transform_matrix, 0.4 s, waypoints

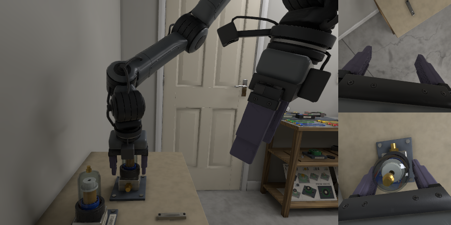R 415 -163 70, 2 -34 -94, -100 -5 -1, 73. L 202 116 253, 19 -17 -97, -67 -74 0, 94. Base. Camera 352 384 344, -9 -98 -19, -100 8 4
right matrix: 0.047 -0.999 0.024 0.415 -0.940 -0.052 -0.336 -0.163 0.337 -0.007 -0.941 0.070; gripper: 0.073
left matrix: 0.715 -0.674 0.188 0.202 -0.653 -0.739 -0.167 0.116 0.252 -0.003 -0.968 0.253; gripper: 0.094
base: 0.000 0.000 0.000

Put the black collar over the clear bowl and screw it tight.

right matrix: 0.688 -0.681 0.252 0.408 -0.643 -0.732 -0.226 -0.166 0.338 -0.006 -0.941 0.070
left matrix: 0.711 -0.677 0.190 0.202 -0.657 -0.736 -0.164 0.116 0.251 -0.008 -0.968 0.252
